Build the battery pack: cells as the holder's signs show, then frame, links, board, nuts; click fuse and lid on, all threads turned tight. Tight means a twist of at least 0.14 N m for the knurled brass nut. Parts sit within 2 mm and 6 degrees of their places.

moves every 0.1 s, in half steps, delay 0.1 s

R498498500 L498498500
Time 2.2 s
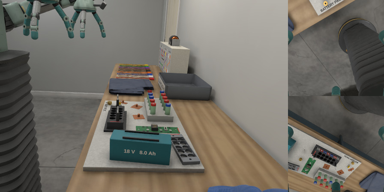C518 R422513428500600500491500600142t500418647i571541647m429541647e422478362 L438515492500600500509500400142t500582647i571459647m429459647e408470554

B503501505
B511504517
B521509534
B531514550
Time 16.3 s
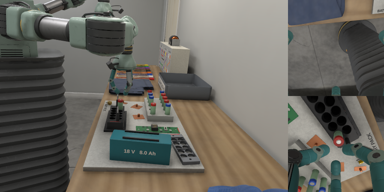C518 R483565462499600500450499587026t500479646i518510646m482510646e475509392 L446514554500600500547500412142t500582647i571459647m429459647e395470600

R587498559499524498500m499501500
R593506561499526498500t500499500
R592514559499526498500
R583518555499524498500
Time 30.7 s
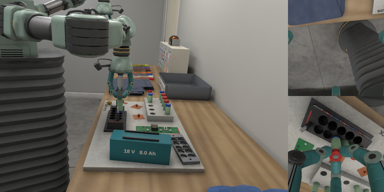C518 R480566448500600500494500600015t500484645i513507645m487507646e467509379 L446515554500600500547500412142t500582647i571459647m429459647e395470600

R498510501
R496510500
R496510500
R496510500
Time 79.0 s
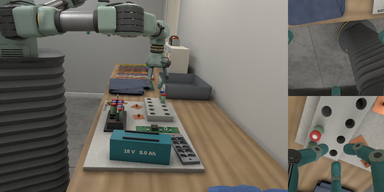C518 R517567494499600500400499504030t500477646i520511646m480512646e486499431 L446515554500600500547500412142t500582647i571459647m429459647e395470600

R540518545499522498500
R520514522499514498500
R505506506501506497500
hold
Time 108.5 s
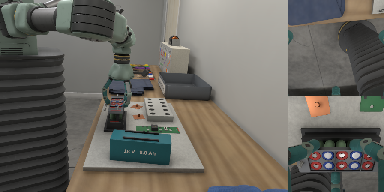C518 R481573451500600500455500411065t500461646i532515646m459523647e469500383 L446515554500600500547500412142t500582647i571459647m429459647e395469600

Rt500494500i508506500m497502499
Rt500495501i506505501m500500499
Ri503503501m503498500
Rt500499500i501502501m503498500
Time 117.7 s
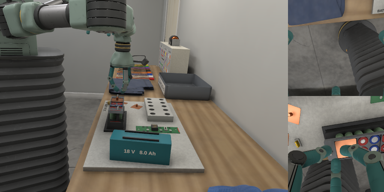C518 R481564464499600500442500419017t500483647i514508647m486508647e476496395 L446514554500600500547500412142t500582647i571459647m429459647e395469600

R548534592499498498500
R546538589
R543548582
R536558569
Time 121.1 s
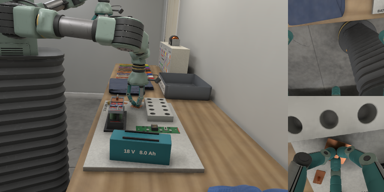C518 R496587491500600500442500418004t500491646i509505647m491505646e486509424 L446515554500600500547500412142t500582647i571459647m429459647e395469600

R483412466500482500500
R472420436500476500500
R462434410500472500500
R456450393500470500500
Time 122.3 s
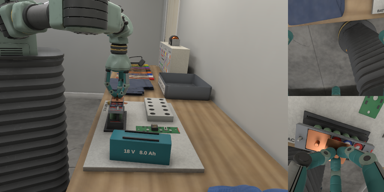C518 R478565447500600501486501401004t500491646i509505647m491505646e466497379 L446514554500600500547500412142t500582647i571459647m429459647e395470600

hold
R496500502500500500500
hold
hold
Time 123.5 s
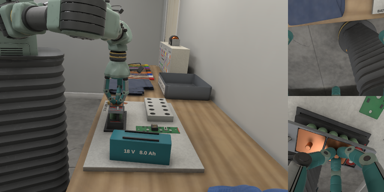C518 R478571445500600500489500401004t500491646i509505647m490505647e465499377 L446515554500600500547500412142t500582647i571459647m429459647e395470600

Rt500498500i502501500m498501500
Rt500497500i503502500m497502500
Rt500496500i503502500m497502500
Rt500496500i503502500
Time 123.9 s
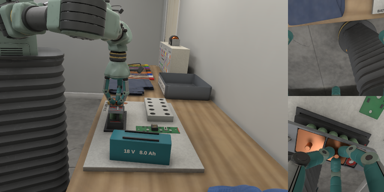C518 R478571445500600500488500401010t500488647i512507647m488507647e465499377 L446515554500600500547500412142t500582647i571459647m429459647e395470600

Rt500497500
hold
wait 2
R496488502e503488505
R496478500i500500499
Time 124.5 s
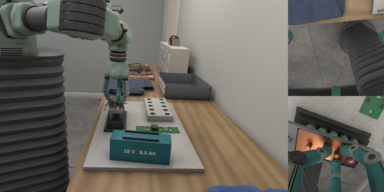C518 R478571445500600500488500401016t500484647i514508647m486508647e465499377 L446515554500600500547500412142t500582647i571459647m429459647e395470600

R496468502
R496466500
R498476501
hold
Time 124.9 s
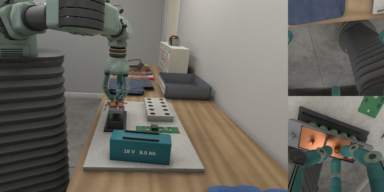C518 R478566445500600500488500401016t500484647i514508646m486508647e464497377 L446515554500600500547500412142t500582647i571459647m429459647e395470600

R498496501
hold
hold
R495484513t500499500
R497476530500498500500
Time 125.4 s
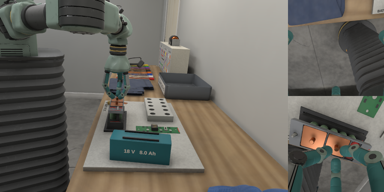C518 R478565445500600500488500401016t500484647i514508646m486508647e464496377 L446515554500600500547500412142t500582647i571459647m429459647e395470600

R498480563
R499498592500498500500
R501514614500498500500
R500524621
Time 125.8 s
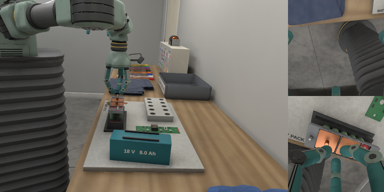C518 R478563455500600500489500401017t500484647i514508646m486508647e470494386 L446514554500600500547500412142t500582647i571459647m429459647e395470600

R500528621502498499500
R499528619502498499500
R499528619
R498530617502498499500
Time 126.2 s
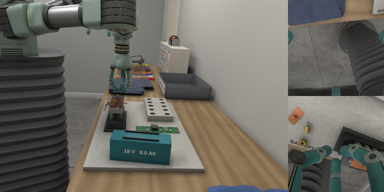C518 R478568477500600500491500400017t500483647i514508646m486508647e481495408 L446515554500600500547500412142t500582647i571459647m429459647e395470600

R498542613
R498554599500498500500
R498560572500498500500
R498554541
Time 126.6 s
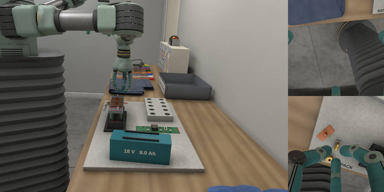C518 R479576498499600500492500400017t500483647i514508646m486508647e486500430 L446515554500600500547500412142t500582647i571459647m429459647e395470600

R498534514
R498514501
hold
hold
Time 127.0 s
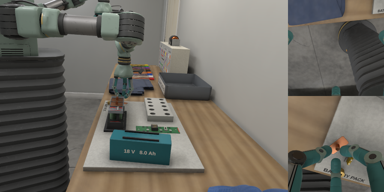C518 R479583503499600500492500400017t500483647i514508646m486508647e486505436 L446515554500600500547500412142t500582647i571459647m429459647e395470600

hold
hold
hold
R499498498
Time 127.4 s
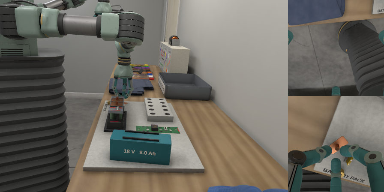C518 R479584503500600500492500400017t500483647i514508646m486508647e487505436 L446515554500600500547500412142t500582647i571459647m429459647e395470600

hold
R499498498
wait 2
R499506498
R499516498502498499500
R499524498
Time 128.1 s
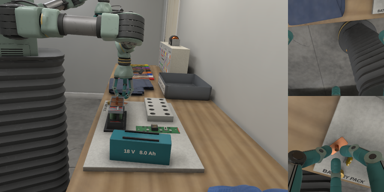C518 R479584503500600500493500400017t500483647i514508646m486508647e486505436 L446515554500600500547500412142t500582647i571459647m429459647e395470600

R497522499
R497516499
R497510499
hold
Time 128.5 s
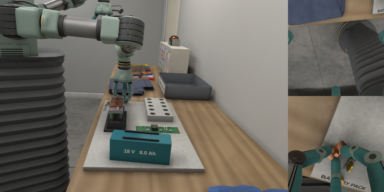C518 R479589503500600500493500400017t500483647i514508646m486508647e486508436 L446515554500600500547500412142t500582647i571459647m429459647e395470600

hold
hold
Rt500505500i496498500m505497500
hold
Rt500505500i496498500m505497499
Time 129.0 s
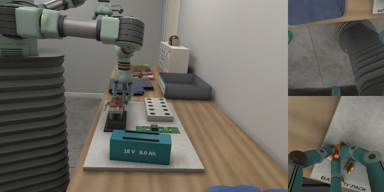C518 R479589503500600501493501400012t500486647i512507646m488507647e486509436 L446515554500600500547500412142t500582647i571459647m429459647e395470600

Rt500505500i496498500m506497499
Rt500505500i496498500m503498500
Rt500502499i497498498m504498498
Rt500505497i493496496m508496495
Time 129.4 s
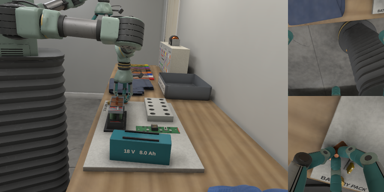C518 R479589503500600501493501400006t500490648i510506647m491505648e486509436 L446515554500600500547500412142t500582647i571459647m429459647e395470600

Rt500508495i489493493m512493492
Rt500508495m511494493
hold
hold
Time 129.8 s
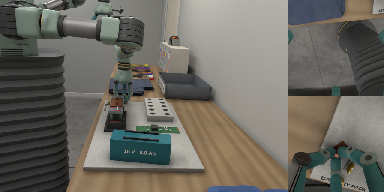C518 R479589503500600501493501400004t500490646i510506646m492504646e486509436 L446515554500600500547500412142t500582647i571459647m429459647e395470600

hold
R497472499
R496444497
R497420486499494498500
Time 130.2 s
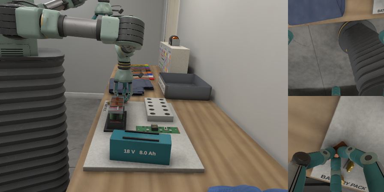C518 R479587503500600501493501400004t500490646i510505646m492504646e486508435 L446515554500600500547500412142t500582647i571459647m429459647e395470600

R497414466498488501500
R497422436498482501500
R498436407500480500500
R497454386500478500500
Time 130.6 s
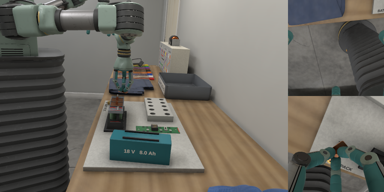C518 R479572495500600500501500400004t500490646i510505646m492504646e486498429 L446515554500600500547500412142t500582647i571459647m429459647e395470600

R497464377500478500500
R497468377498478501500
R498468378498478501500
R498468378498478501500e447484384
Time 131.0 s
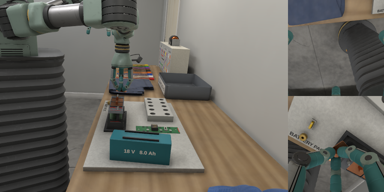C518 R479566473500600500515500401004t500490646i510505646m492504646e481493407 L446515554500600500547500412142t500582647i571459647m429459647e395470600

R496470379500476500500
R495472377500476500500
R494480380498478501500
R498498396497480499500
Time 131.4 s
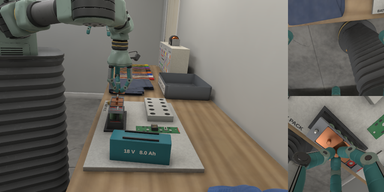C518 R478561451500600501530501404004t500490646i510505646m492504646e469492384 L446515554500600500547500412142t500582647i571459647m429459647e395469600

R498518419497484499500
R497538450497488499500
R497544477498492501500
R497534495
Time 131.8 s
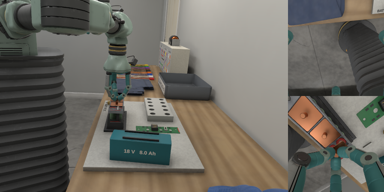C518 R478565436500600500539500408004t500490646i510505646m492504646e458497370 L446514554500600500547500412142t500582647i571459647m429459647e395470600

R496514502500498500500
R496500502i489494493
hold
hold
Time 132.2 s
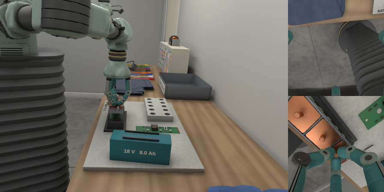C518 R478569436500600500540500408004t500490646i509505646m492504646e458499370 L446515554500600500547500412142t500582647i571459647m429459647e395470600

R497498499500498500500
R497500499500496500500
R497504499500496500500
R497506499
